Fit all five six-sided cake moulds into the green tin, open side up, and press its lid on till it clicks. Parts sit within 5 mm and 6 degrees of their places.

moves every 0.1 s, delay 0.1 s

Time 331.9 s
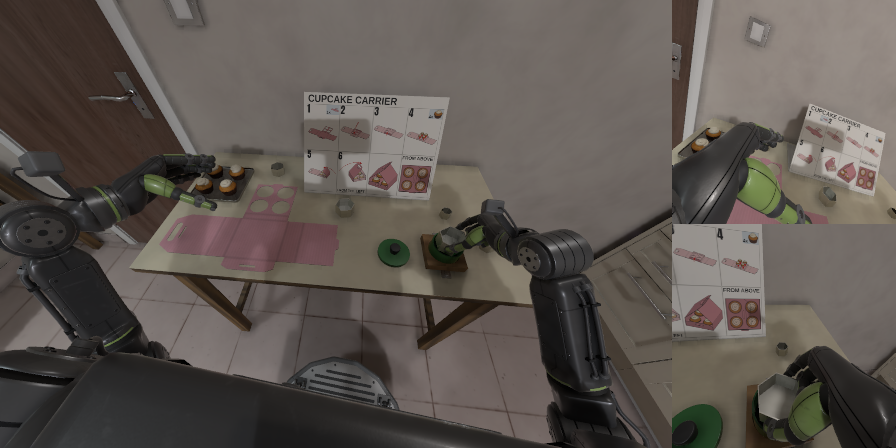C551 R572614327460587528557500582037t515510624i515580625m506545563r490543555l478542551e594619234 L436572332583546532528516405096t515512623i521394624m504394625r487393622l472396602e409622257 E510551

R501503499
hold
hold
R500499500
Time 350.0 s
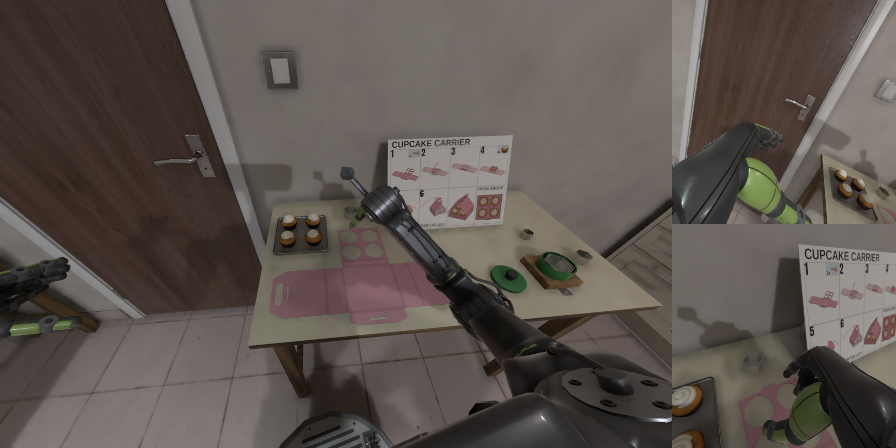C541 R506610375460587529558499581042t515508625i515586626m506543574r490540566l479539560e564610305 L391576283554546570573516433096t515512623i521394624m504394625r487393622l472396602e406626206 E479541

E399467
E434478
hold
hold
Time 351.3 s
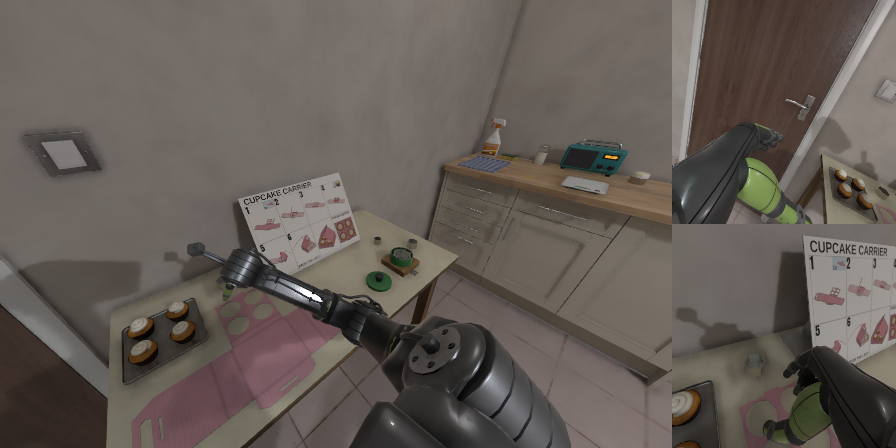C531 R425618363451587506510500599042t515508625i515586626m506543574r490540566l479539560e513615326 L376580221511546588596516479096t515512623i521394624m504394625r487393622l472396602e428630162 E449531

R474501530500502502500
R481506523500502502500
R489510514
R495507506
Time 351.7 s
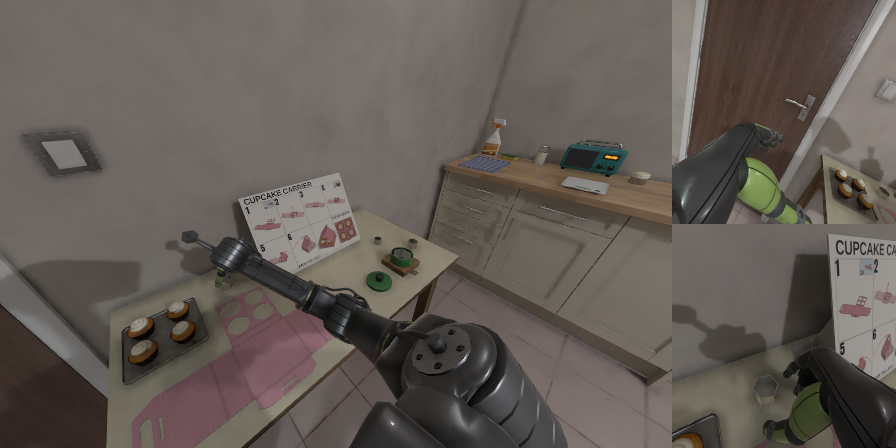C531 R415620375449586506513500599042t515508625i515586626m506543574r490540566l479539560e504610327 L376580221511546588596516479096t515512623i521394624m504394625r487393622l472396602e429630162 E449531

R499502502
hold
hold
R501499501500504500500t500501500i500499500
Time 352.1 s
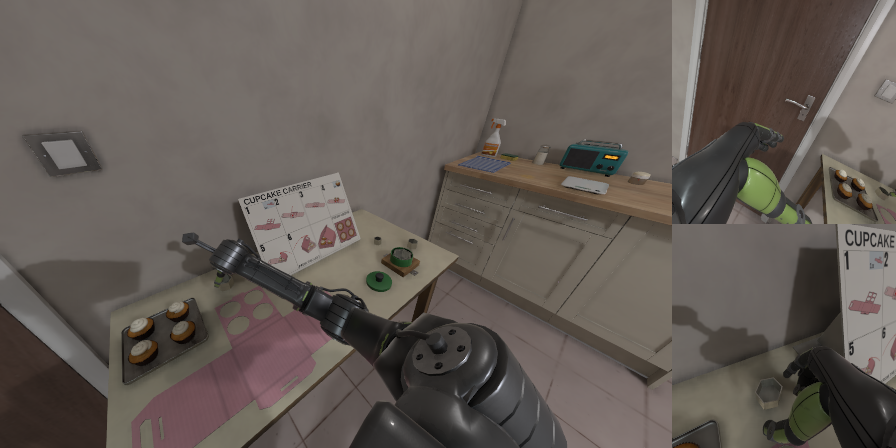C531 R414622377449586507514500599042t515508625i515586626m506543574r490540566l479539560e503610326 L376580221511546588596516479096t515512623i521394624m504394625r487393622l472396602e428630162 E449531

R500500502500508500500t501506500i501494500m500500499r500501499l500500499e494497499
R498502503501511500500t500501500i500499500m500500501r499500500l500499500
R497504504501514500500t501507500i501494500m500500499r500500499l500500499
R496506504500516500500t500499500i500501500m500500501r500500501l500500501
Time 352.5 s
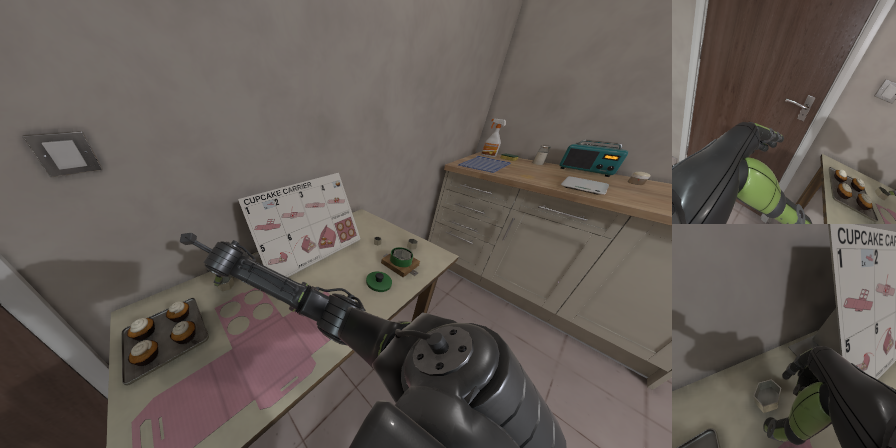C531 R413623378450585512523500597037t515511625i515582626m506543574r490540565l479539559e501610326 L376580221511546588596516479096t515512623i521394624m504394625r487393622l472396602e429630162 E449531

R495506504500517500500
R495507503500518500500t500498500
R495507503500517500500
R495511504500513500500
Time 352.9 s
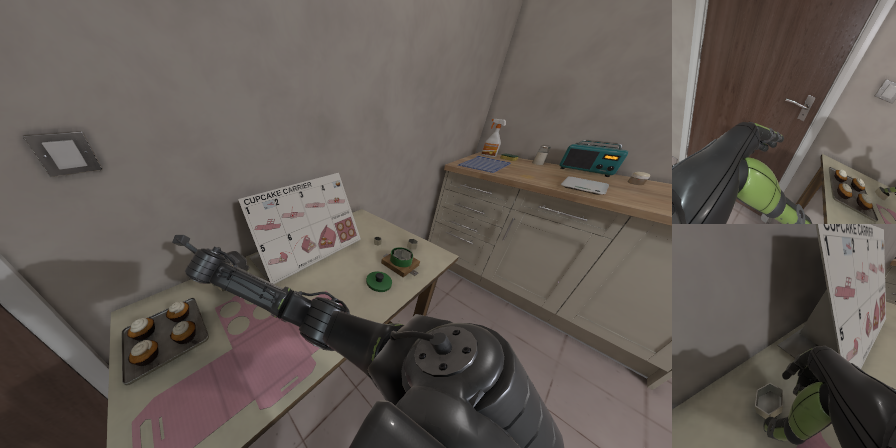C531 R411626380454585524547500588037t515511625i515583626m506543574r490540566l479539560e491608322 L376580221511546588596516479096t515512623i521394624m504394625r487393622l472396602e429630162 E449531

R494514505501508500500
R495514505
R497511503500501500500t500506500i500495500
R499507501t500512500i500489500
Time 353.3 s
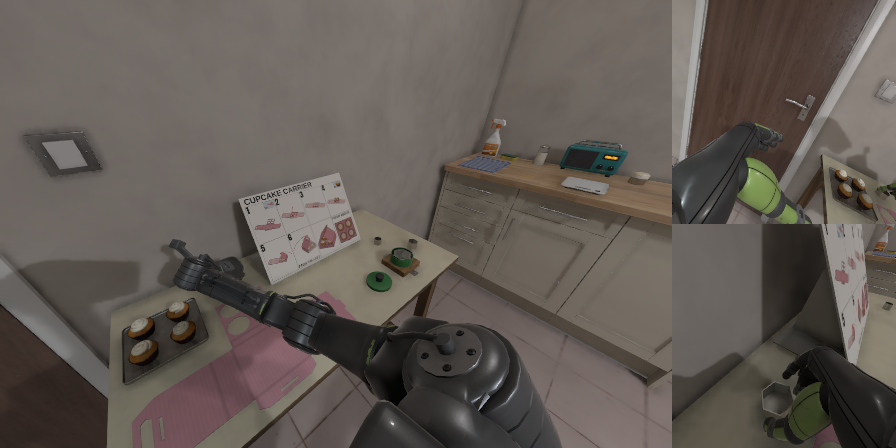C531 R409632383458585531558499581037t515511625i515583626m506543575r490540566l479539560e485605319 L376580221511546588596516479096t515512623i521394624m504394625r487393622l472396602e429630162 E449531

R500503500t500512500i500489500
Rt500502499i500498499l500500499
Rt500505499i500494499m500500498r500500498l500500498
Rt500511498i501488498m500500497r500500497l500500497
Rt501514498i502486498m500500497l501500497
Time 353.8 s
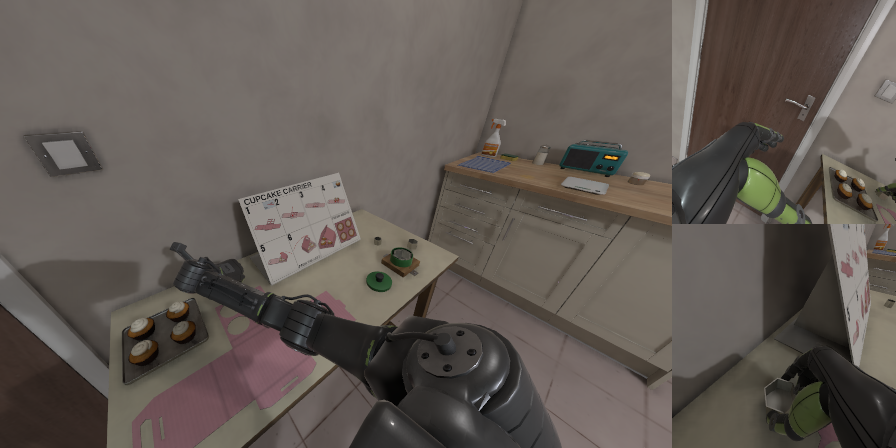C531 R408634383458585531558500581026t515519624i515576625m506543574r490540566l479539559e484605318 L376580221512546588596516479096t515512623i521394624m504394625r487393622l472396602e429630162 E449531

Rm500500497r500500497
Rt501515497i501485497m500500497r500500497l501501498
Rm500500497l500500498
Rm500500497r500500497l500500498
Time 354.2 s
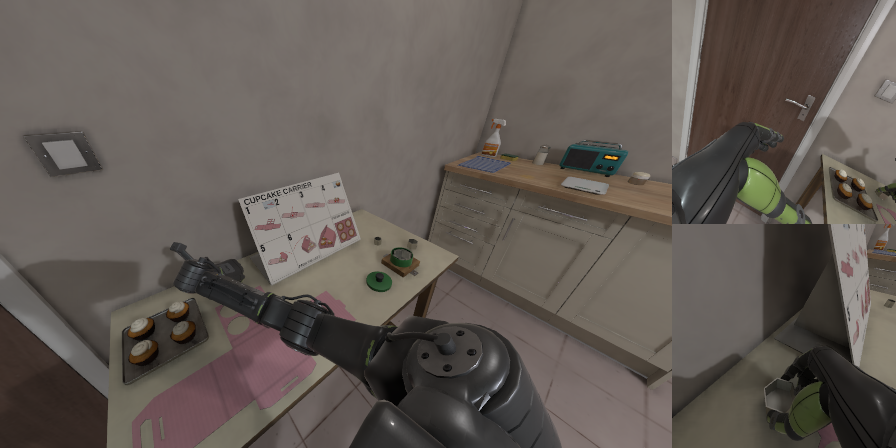C531 R408634383458585531558500581024t515520624i516574625m506544570r490540562l479540556e484605318 L376580221512546588596516479096t515512623i521394624m504394625r487393622l472396602e429630162 E449531

Rm500500497l500500498
Ri502485497m500500497r500500497l500501498
R502497500
R502487500m500500497r500501498l500501498
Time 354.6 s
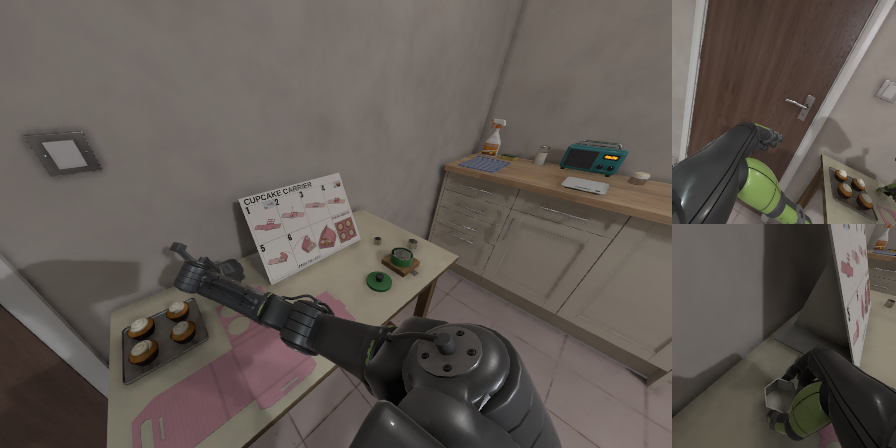C531 R408634383458585531558500581023t515520624i515574625m506544566r490540559l479540553e484605318 L376580221512546588596516479096t515512623i521394624m504394625r487393622l472396602e429630162 E449531

R501475500
R501460501
R501451501m500501499r499501499l500501499e495482511
R501446500
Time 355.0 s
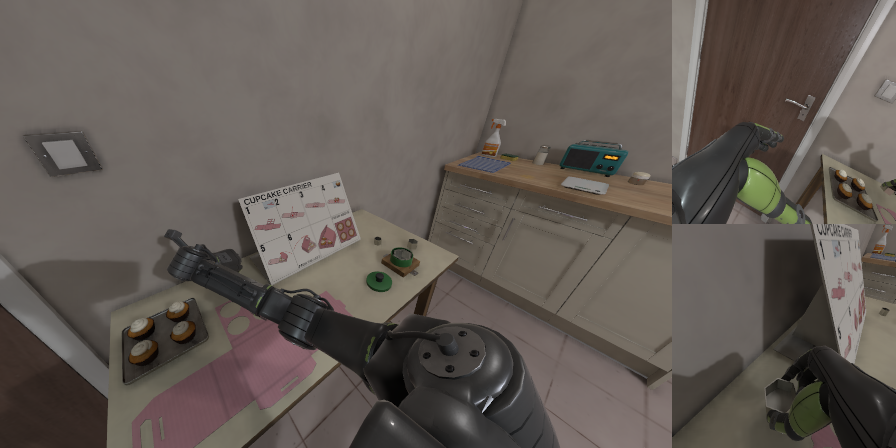C531 R408621383458585531558500581023t515520624i515574625m506544563r491541557l478541552e483603320 L376580221512546588596516479096t515512623i521394624m504394625r487393622l472396602e429630162 E449531

R501445500
R504444501r500502499
R508446502
R521454505
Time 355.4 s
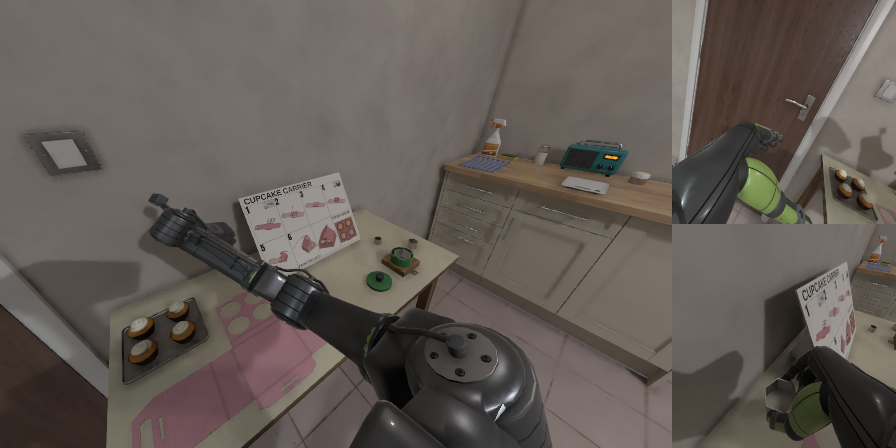C531 R409598383458585531558500581024t515520624i515574625m506545563r490542556l478542551e480593324 L376580221512546588596516479096t515512623i521394624m504394625r487393622l472396602e429630162 E449531

R535464508
R546478511e529504520
R552489512
R554496512
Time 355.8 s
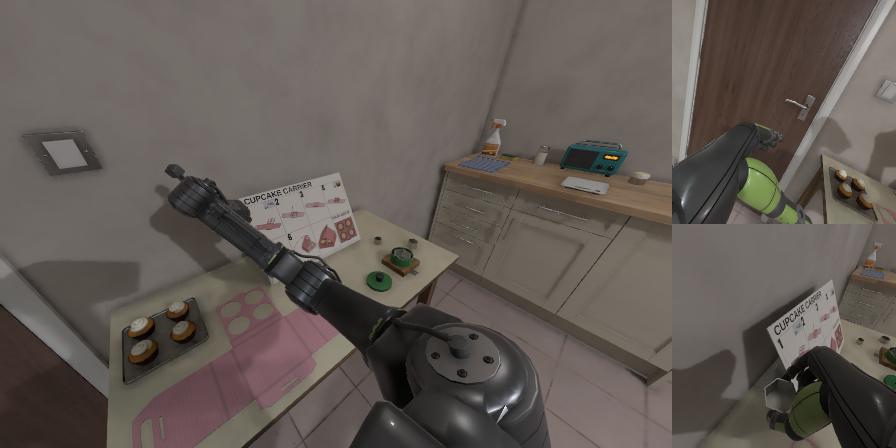C531 R424585386458585531559500581024t515520624i515574625m506545563r490543556l478542551e486590330 L376580221512546588596516479096t515512623i521394624m504394625r487393622l472396602e429630162 E449531

R554499511
R554500510500501500500
R554500510500503500500
R554499509500503500500
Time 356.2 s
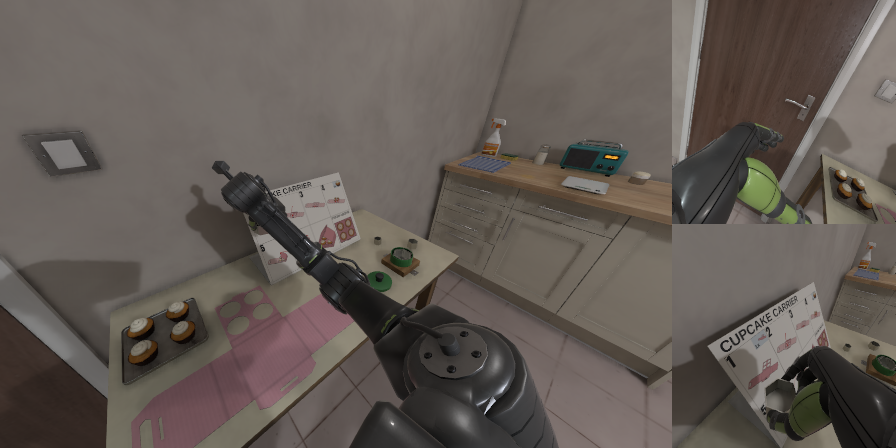C531 R450585391458585531560500580024t515520624i515574625m506545563r490543556l478542551e507598337 L376580221512546588596516479096t515512623i521394624m504394625r487393622l472396602e428630162 E449531

R554499509500503500500e541506507
R554500509500503500500e546502507
R554500508500503500500e547501504
R554499507500503500500
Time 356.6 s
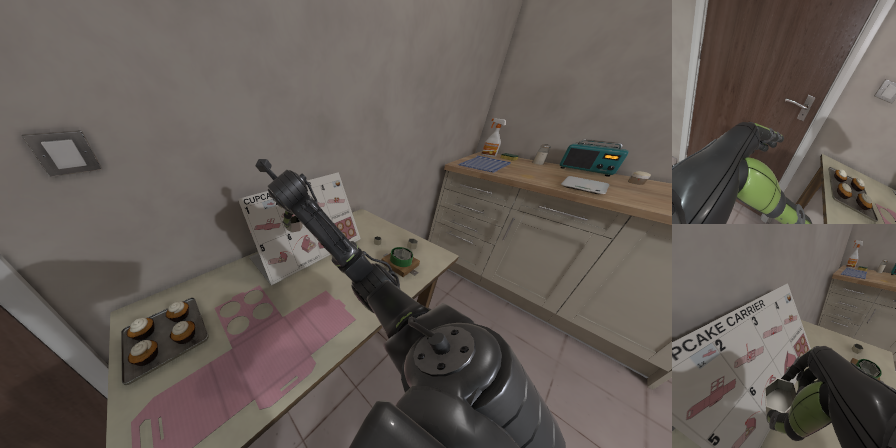C531 R470585395459585533563500578024t515520624i515574625m506545563r490543556l478542551e521599338 L376580221512546588596516479096t515512623i521394624m504394625r487393622l472396602e428630162 E449531

R554499507499503499500
R554499505499503499500
R555499503500503500500
R555499500500503500500
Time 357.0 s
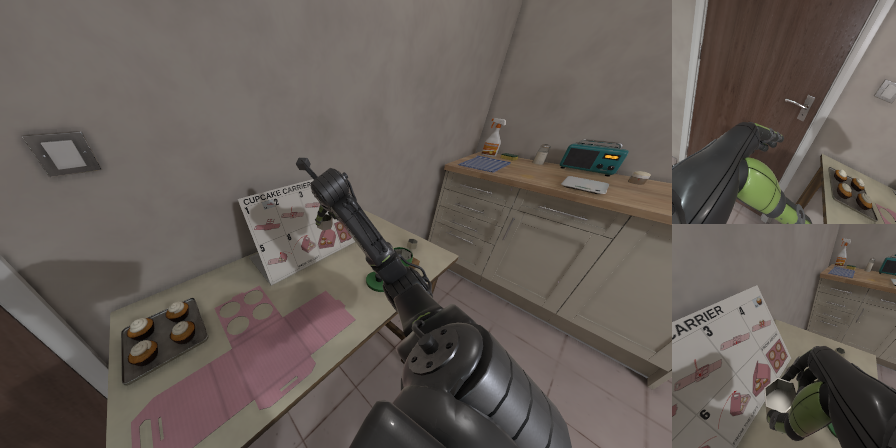C531 R494585397461585534566500575024t515520624i515574625m506545563r490543556l478542551e539601337 L376580221512546588596516479096t515512623i521394624m504394625r487393622l472396602e428630162 E449531

R554499498500503500500
R553499494500503500500
R553499490500503499500
R552500484500503499500
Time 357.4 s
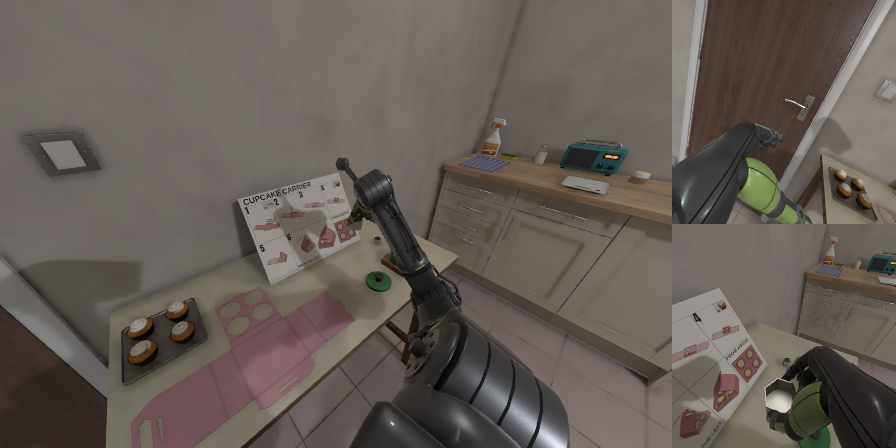C531 R517585395461585536569500573024t515520624i515574625m506545563r490543556l478542551e553604331 L376580221512546588596516479096t515512623i521394624m504394625r487393622l472396602e428630162 E449531

R550501480500503499500e519514478
R547507477500503500500t500515497e516518475
R544516477499503500500e511523470
R535530481499504500500e505529463
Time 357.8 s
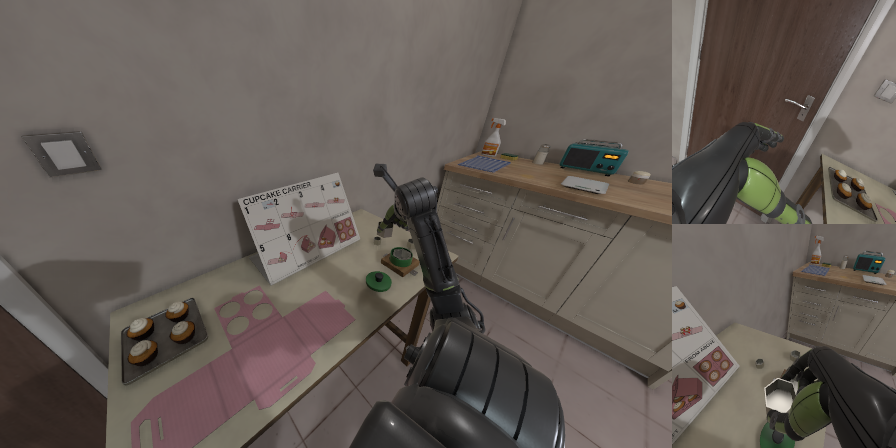C531 R538587387463585538571500570024t515520624i515574625m506545563r490543556l478542551e561611321 L376580221511546588596516479096t515512623i521394624m504394625r487393622l472396602e428630162 E449531

R525541487
R515548492500503499500
R509549495500503499500
R504541496500502500500
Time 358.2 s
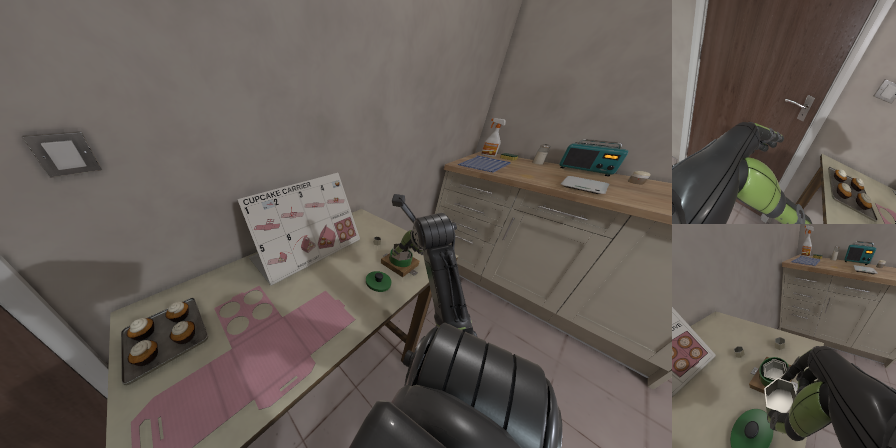C531 R548606382465585539574500567024t514520624i515574625m506545563r490543556l478542551e562624304 L376580221511546588596516479096t515512623i521394624m504394625r487393622l472396602e428630162 E449531

R502531497e497512473
R501516498
R500505500
hold
